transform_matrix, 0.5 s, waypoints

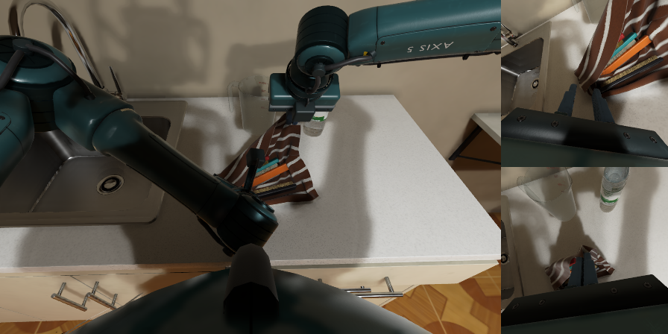R 515 -86 1103, 47 0 -88, 0 -100 0, 2. L 406 44 996, 73 19 -65, -23 -83 -50, 30. Base. Head 0 48. Camera 108 0 1403, 67 0 -74, 0 -100 0
right matrix: 0.883 0.001 0.469 0.515 0.000 -1.000 0.002 -0.086 0.469 -0.002 -0.883 1.103; gripper: 0.002
left matrix: 0.640 -0.230 0.733 0.406 -0.519 -0.833 0.192 0.044 0.567 -0.503 -0.653 0.996; gripper: 0.030
base: 0.000 0.000 0.000
head: 0.002 0.838

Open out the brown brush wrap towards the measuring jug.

right matrix: 0.883 0.001 0.470 0.515 -0.001 -1.000 0.003 -0.086 0.470 -0.003 -0.883 1.103; gripper: 0.003
left matrix: 0.581 -0.128 0.804 0.431 -0.530 -0.809 0.255 0.006 0.618 -0.574 -0.538 0.986
head: 0.002 0.836
